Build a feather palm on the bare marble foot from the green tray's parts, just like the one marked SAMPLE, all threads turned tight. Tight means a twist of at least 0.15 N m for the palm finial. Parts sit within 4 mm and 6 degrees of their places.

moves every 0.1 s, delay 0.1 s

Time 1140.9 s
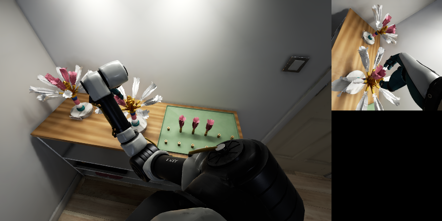C546 R449602376513594532417492555043t515518624i524576626m507576625r490540566l479539559e491614302 E454546

R528491500494484500500
R532497500493483500500
R533503499493484499500
R533508498493484498500
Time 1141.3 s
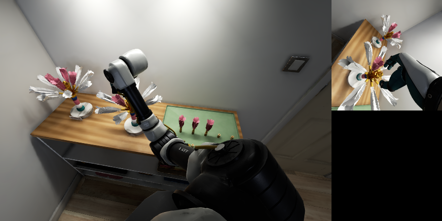C546 R462601376507596526407497535043t515518624i524576626m507576625r490540566l479539559e512614317 E454546

R533511496493484497500
R535513496492483497500
R537515496492483497500
R539516497491483497500
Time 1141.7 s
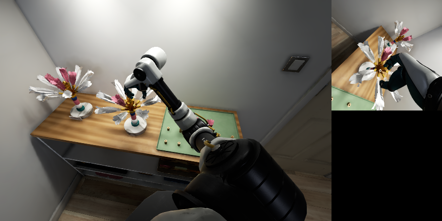C546 R478608375507598517401505509043t515518624i524576626m507576625r490540566l479539559e544607326 E454546

R542517497491483497500
R544517498491483498500
R546518500492484498500
R546519503492484499500
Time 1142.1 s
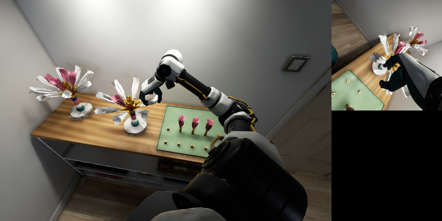C546 R494615374508599508401509487043t515518624i524576626m507576625r490540566l479539559e573586329 E454546

R546523506493485500500
R545527509495487501500
R542532510496488502500
R539536510497489503500
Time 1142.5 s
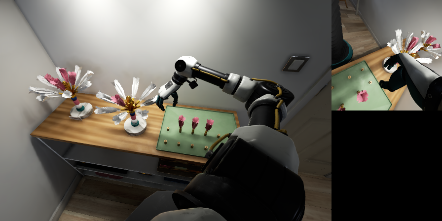C546 R513626377506600501406506467043t515518624i524576626m507576625r490540566l479539559e583570328 E454546

R535537509498491503500
R532535508500493503500
R525528505500494503500
R517519503500496502500
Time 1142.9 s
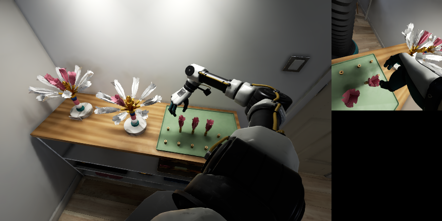C546 R527642381500600500410500456043t515518624i524576626m507576625r490540566l479539559e582577326 E454546

R509510501501498501500
R503503499501499500500
hold
hold
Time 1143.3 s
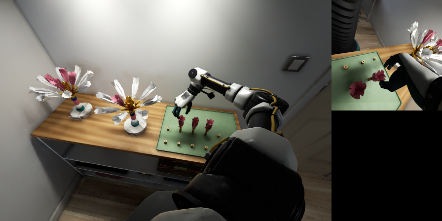C546 R528644382500600500411500455043t515518624i524576626m507576625r490540566l479539559e582578326 E454546

hold
hold
R500503499t500503500i500498500m500499500
R499508499t500508499i499495499m500496499r500500498l500500499
R499514499t500503500i500498500m500498500r500500499l500499500
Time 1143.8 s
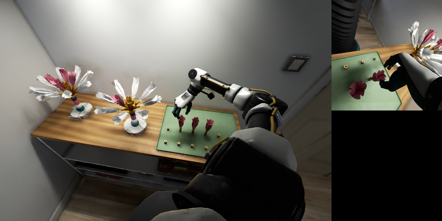C546 R528646382500600500411500455039t515520624i524574625m507575625r490540566l479539559e581581325 E454546

R499518499t500499500m499500500r500500501
R499520499m500501500r500500501l500500501
R499518499i500501500m500501500
R499512499500500499500
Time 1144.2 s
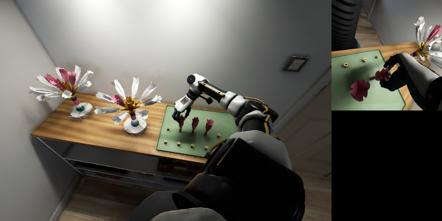C546 R528654382500600500411500455039t515519624i524574626m506574625r490540566l478539560e578589324 E454546

R500506499
R500502499
R500499499500500500500
hold
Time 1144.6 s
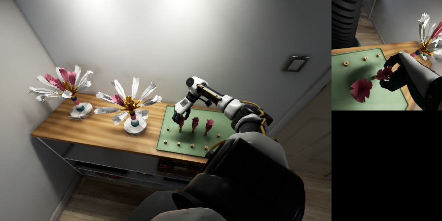C546 R528656382500600500411500455040t515519624i524574625m506574625r490540566l478539560e576591324 E454546

R499498499
Rt500505500i500495500m500496500
hold
Rt500505500i500495500m500496500
Rt500504500i500495500m500496500
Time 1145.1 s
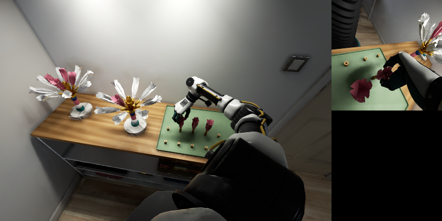C546 R528656382500600500411500455031t515524624i524569625m506570625r490540566l478539560e576591324 E454546

Rt500504500i500495500m500496500
Rt500504500i500495500m500496500
Rt500504500i500494500m500496500
Rt500499500i500499500m500496500
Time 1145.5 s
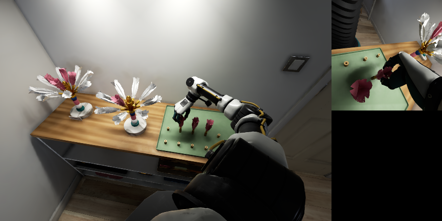C546 R528656382500600500411500455023t515527625i524564626m506566625r490540566l478539560e576591324 E454546

Rt500499500m500495500
Rt500504499i499497499m500499500
Rt501512498i499494499m500499499r500500498l501500498
Rt501514497i499493499m500499499r500500497
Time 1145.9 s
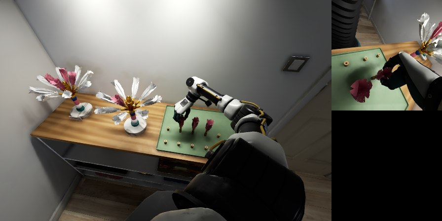C546 R528656382500600500411500455022t515527624i524563626m506564625r490540566l478539560e576591324 E454546

Rt501512497m500497498l501500497
R500496498i499492497m500495498r500500497l501500497
R500493499r500500497
R499488499i499492498l501500498
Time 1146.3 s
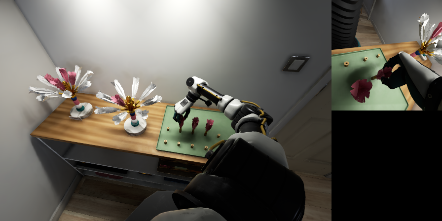C546 R528656382500600500411500455019t515529624i524563625m507564625r490540562l479539556e577590324 E454546

R498483499i499493498r500500497l500500498
R497476501500502501500
R494470504500504502500t501511497r500501497l500500498
R488464509500508503500t501512497l500501498
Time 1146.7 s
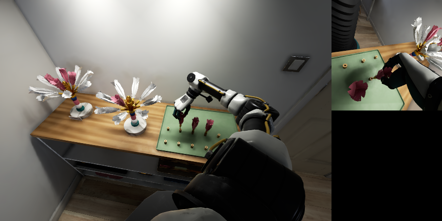C546 R527647383499600500410499457019t515529624i524562625m507564625r490540559l479539554e580583325 E454546

R482460513500512504500r500501498
R476458517501514505500r500501498l500501498
R473458519502515506500i499493498l500501499
R470458520502516507500t501513497r499501499l500501499
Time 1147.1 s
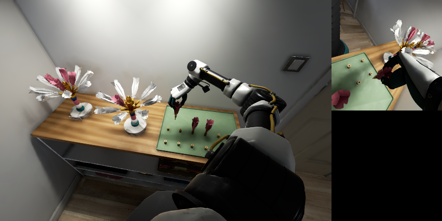C546 R518630390493600502403493475019t515529624i524562625m507564625r490541557l478541552e580576328 E454546

R469459519501517507500t501514496i499492497m499495498r499502499
R467460515501516507500
R465462511502516508500
R462465506502516508500t502514496i498492498
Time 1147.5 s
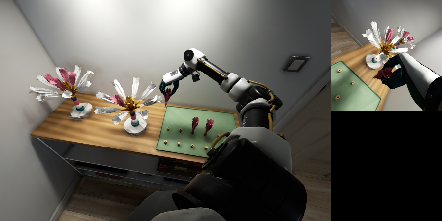C546 R504614397483598506401483498018t515529624i524562625m506564625r490543556l478541551e578576330 E454546

R462469501501515508500
R462475496501514508500
R465481492501513507500
R469488491500511506500
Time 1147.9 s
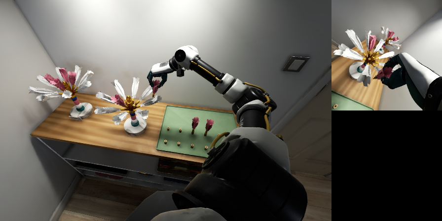C546 R489604397475596512405473517018t515530624i524563626m506563625r490543556l478541551e575580330 E454546

R473493493501509506500
R477497496501508506500
R482500498501507505500
R487501499501505504500
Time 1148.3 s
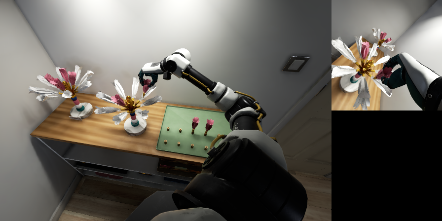C546 R479602395469594516411466528018t515530624i524563626m506563625r490543556l478541551e570589329 E454546

R491500499502503502500
R496500499
R498499499
hold
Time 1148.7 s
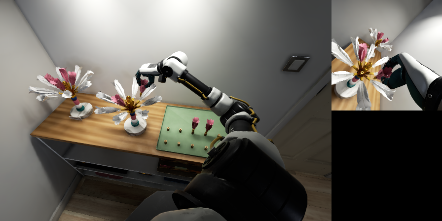C546 R477603396468593518412463530018t515530624i524563626m506563625r490543556l478541551e568592328 E454546

hold
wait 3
R498499495
R496499490499500501500
R492500482
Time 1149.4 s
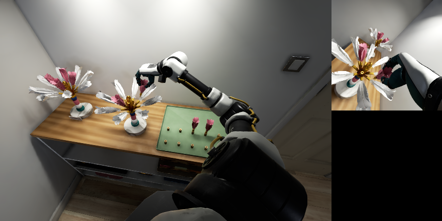C546 R476603395468593518412463530018t515530624i524563626m506563625r490543556l478541551e569592328 E454546

R490500477499499500500
R489501475498499500500
R490502478498499501500
R492502485
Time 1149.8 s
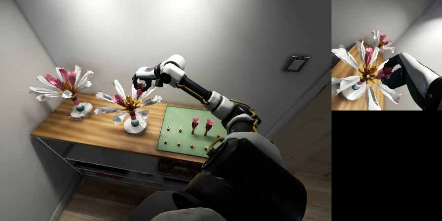C546 R473604386467593516412463530018t515530624i524563626m506563625r490543556l478541551e570594326 E454546

R495501492
R497500497
hold
Rt501513497i499490497m500495499
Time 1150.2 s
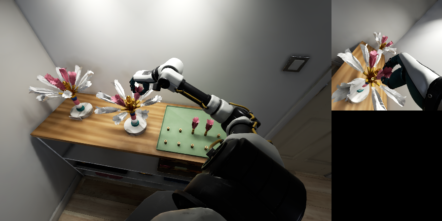C546 R471605383466593515412463530018t515530624i524563626m506563625r490543556l478541551e569596325 E454546

hold
hold
hold
hold
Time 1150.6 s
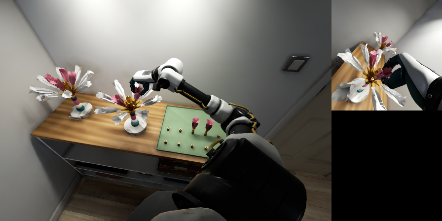C546 R471605383466593515412463530018t515529624i524562625m506563625r490543556l478541551e569596325 E454546

hold
hold
R498499499
hold
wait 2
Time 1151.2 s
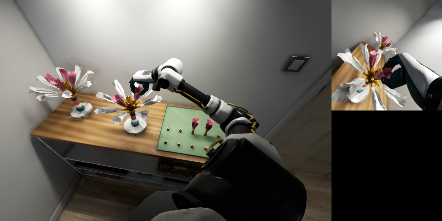C546 R471605383466593515412463530018t515529624i524562625m506563625r490543556l478541551e569596325 E454546

hold
R499499498
R498500498
R498501499
R498502499500499499500t502514496
R498502499
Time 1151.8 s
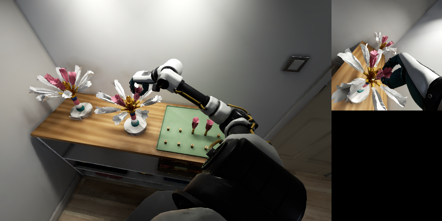C546 R471606383466593515412463530018t515529624i524562625m506563625r490543556l478541551e568598325 E454546

R497502499500500500500
R498501500
R499498499
hold
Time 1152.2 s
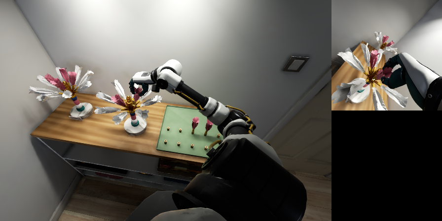C546 R470606383466593515412463530018t515529624i524562625m506563625r490543556l478541551e567598325 E454546

R499499499
hold
hold
hold
R499497499
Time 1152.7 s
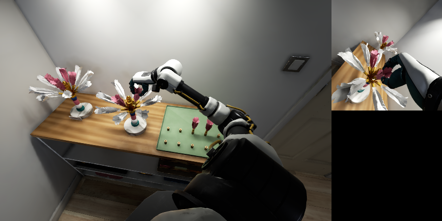C546 R470606383466593515412463530018t515529624i524562625m506563625r490543556l478541551e567598325 E454546

R500496499
R500492500
R501489501
R500484504
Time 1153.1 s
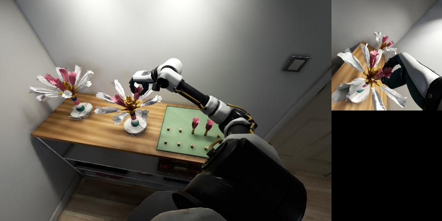C546 R471604384466593515412463530018t515529624i524562625m506563625r490543556l478541551e568596325 E454546

R499482507
R498481509t503514496i498491497
R498483510
R498486508
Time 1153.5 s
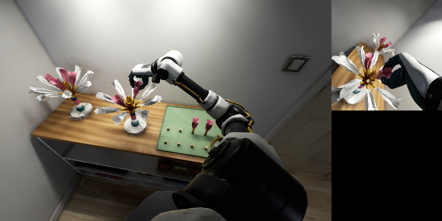C546 R471596388466593515412463530018t515529624i524562625m506563625r490543556l478541551e564595328 E454546

R498491504
R499494501
hold
hold
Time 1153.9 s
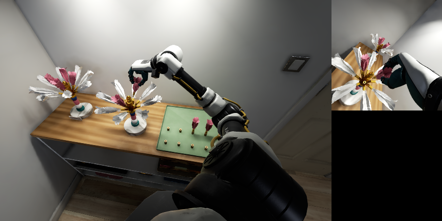C546 R470595389466593515412463530018t516529624i524562625m506563625r490543556l478541551e562595330 E454546

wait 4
R499502497
R500505494501500500500
R500510490502500499500
R501514487502500499500
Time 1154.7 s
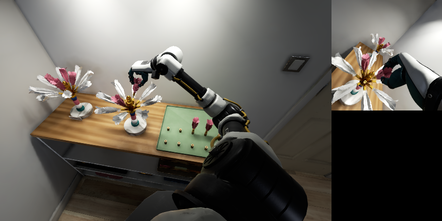C546 R471597388467593516412463530018t516529624i524562625m506563625r490543556l478541551e564595328 E454546

R500516486502501499500
R500515488
R499511492501500500500
R499505496501500500500
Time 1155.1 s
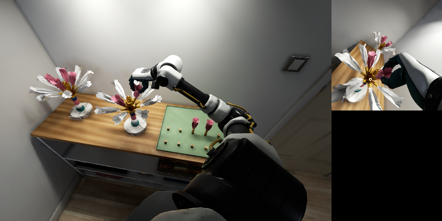C546 R471604383468593518412464529018t516529624i524562625m506563625r490543556l478541551e568597325 E454546

R499501498
hold
Rt501514496
hold
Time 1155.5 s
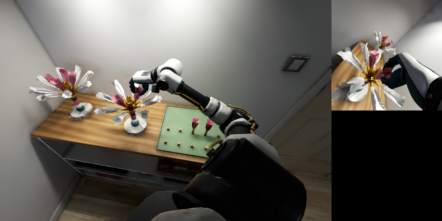C546 R471605383468593519412463529018t516529624i524562625m506563625r490543556l478541551e569597324 E454546

hold
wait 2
R499499499
hold
R498501499
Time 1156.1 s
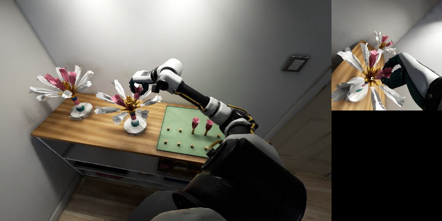C546 R471605383468593519412463529018t515529624i524562625m506563625r490543556l478541551e568598324 E454546

R498502499500501500500
R498502499
R498502499
R498502500
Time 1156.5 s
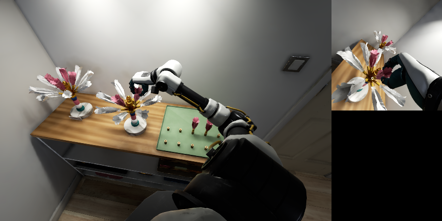C546 R470606383468593519412463530018t515529624i524562625m506563625r490543556l478541551e567599324 E454546

R498501500
R498501500
hold
R499500499
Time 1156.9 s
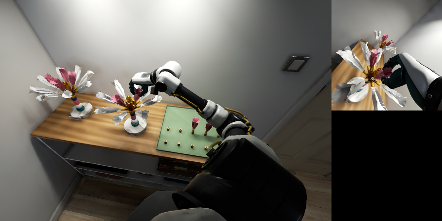C546 R470607384468593519412463530018t515529624i524562625m506563625r490543556l478541551e566601323 E454546

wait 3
R499499499
R498500499
R498501499
R498503499
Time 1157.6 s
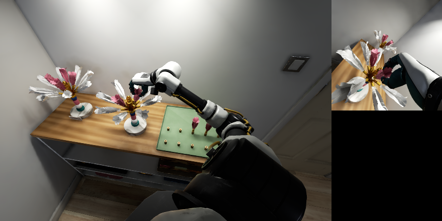C546 R470608384468593519412463530018t515529624i524562625m506563625r490543556l478541551e565602323 E454546

R498504500
R497504500
R497503500
R497503499
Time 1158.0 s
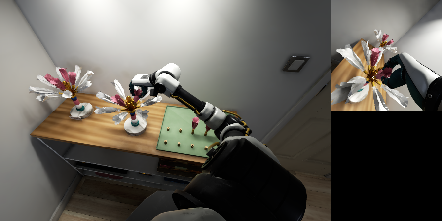C546 R469610384468593519412463530018t515529624i524562625m506563625r490543556l478541551e564604322 E454546

R498502499
R499501499
R499501499
R499500499
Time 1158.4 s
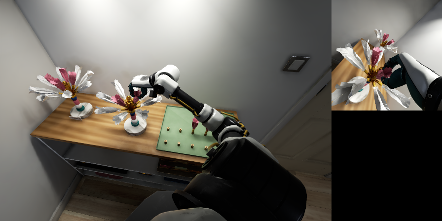C546 R469611384468593519412463530018t515529624i524562625m506563625r490543556l478541551e563605322 E454546

hold
hold
Rt500507499i499495499m500498499
Rt499500500i500499500m500499500
Rt500498500i500502500m500502500
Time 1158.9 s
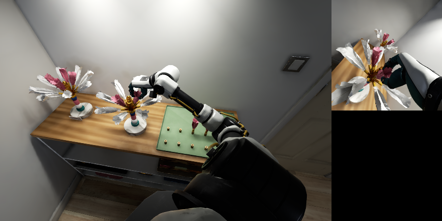C546 R469612384468593519412463530019t515528625i524562626m506563625r490543556l478541551e563605322 E454546

Rt500496500i500504500m500504500
Rt501491500i500512500m500511500r500499502l500499502
Rt501489499i500514499m500512500r501497503l500499504
Rt500493499i500510499m500508500r500498506l500499503
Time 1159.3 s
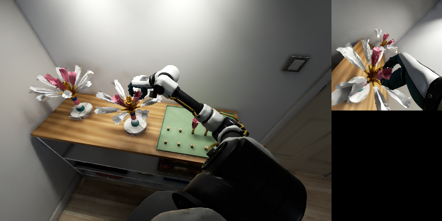C546 R469612384468593519412463530041t515518624i524574625m506574625r490541558l478540554e563605322 E454546

R499498499t500497500i500504500r500499504l501499505
Rr500500503
Rt500501500r500500502l501499504
R500497498t500501500i500499500r500500502
